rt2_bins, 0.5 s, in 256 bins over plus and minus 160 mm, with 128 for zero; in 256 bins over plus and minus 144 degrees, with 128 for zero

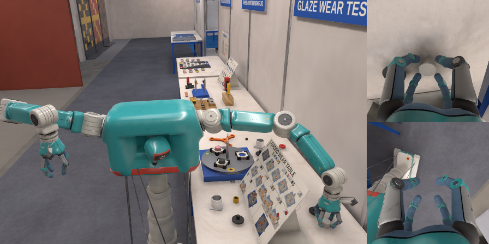R 347 -334 333, -1 0 -100, -48 -88 0, 44, tips 0 -29 123, 29 0 123, 0 29 123, -29 0 123. L 361 702 24, -1 0 -100, 85 52 -1, 45, tips 0 29 124, 29 0 124, 0 -29 123, -29 0 123. Base. Camera 1309 105 897, -92 3 -38, 5 100 -4

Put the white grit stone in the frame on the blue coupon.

0 128 128 128 128 128 128 165 128 128 128 128 128 128 128 128 128 128 128 128 128 128 127 128 128 128 188 128 125 128 125 128 128 128 131 128 131 128 128 128 128 128
